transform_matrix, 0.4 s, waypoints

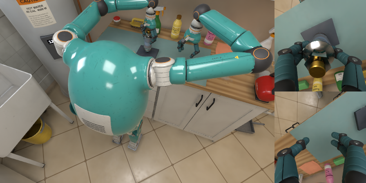R 334 -314 1068, 6 2 -100, 48 88 4, 58, tips 0 -38 145, 12 37 147, -12 37 147. L 442 -47 1014, -9 0 -100, 45 89 -3, 49, tips 0 33 144, 12 -34 146, -12 -33 147. Base. Camera -382 -283 1638, 52 20 -83, 36 -93 -1
right matrix: -0.877 0.478 0.058 0.334 0.479 0.877 0.019 -0.314 -0.042 0.044 -0.998 1.068; gripper: 0.058; thumb: 0.000 -0.038 0.145; index: 0.012 0.037 0.147; middle: -0.012 0.037 0.147
left matrix: -0.891 0.446 -0.086 0.442 0.448 0.894 0.004 -0.047 0.079 -0.035 -0.996 1.014; gripper: 0.049; thumb: 0.000 0.033 0.144; index: 0.012 -0.034 0.146; middle: -0.012 -0.033 0.147
base: 0.000 0.000 0.000

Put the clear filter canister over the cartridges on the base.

right matrix: -0.873 0.484 0.061 0.333 0.485 0.874 0.007 -0.313 -0.050 0.036 -0.998 1.068; gripper: 0.059; index: 0.012 0.038 0.147
left matrix: -0.204 0.978 -0.043 0.441 0.976 0.207 0.067 -0.047 0.074 -0.028 -0.997 1.012; gripper: 0.035; thumb: 0.000 -0.001 0.131; index: 0.012 -0.005 0.138; middle: -0.012 -0.004 0.138
base: -0.001 0.000 0.000
